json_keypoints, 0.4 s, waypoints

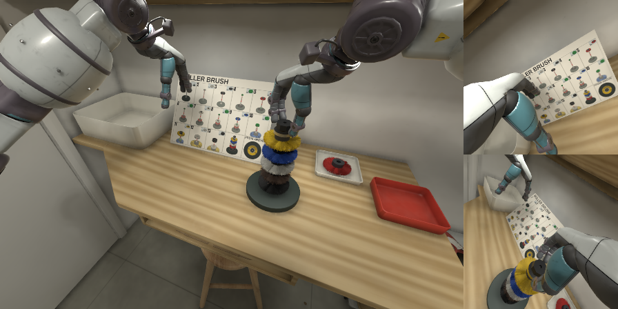R 702 -3 1031, 6 3 -100, 83 55 7, 48, tips 22 24 153, 34 92 155, 9 92 155. L 790 340 1039, 0 0 -100, -100 0 0, 119, tips 22 14 152, 30 -130 154, 6 -130 154. Camera 260 22 1250, 77 20 -60, 25 -97 0
{"right": {"points": [693.8, -6.4, 1150.6, 673.3, -21.3, 1028.6, 729.8, 15.6, 1033.3], "thumb": [21.9, 23.8, 153.3], "index": [33.9, 92.1, 154.6], "middle": [9.2, 91.7, 154.6]}, "left": {"points": [790.5, 339.8, 1159.0, 721.0, 339.8, 1039.0, 860.0, 339.8, 1039.0], "thumb": [21.5, 13.6, 151.9], "index": [29.9, -129.6, 153.6], "middle": [5.8, -130.1, 154.5]}}

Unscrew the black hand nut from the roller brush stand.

{"right": {"points": [714.5, -6.2, 1150.6, 693.9, -21.1, 1028.6, 750.4, 15.8, 1033.3], "thumb": [21.7, 24.0, 153.3], "index": [34.0, 91.8, 154.6], "middle": [9.4, 91.8, 154.6]}, "left": {"points": [790.5, 339.4, 1159.4, 720.9, 339.4, 1039.4, 859.9, 339.4, 1039.3]}}
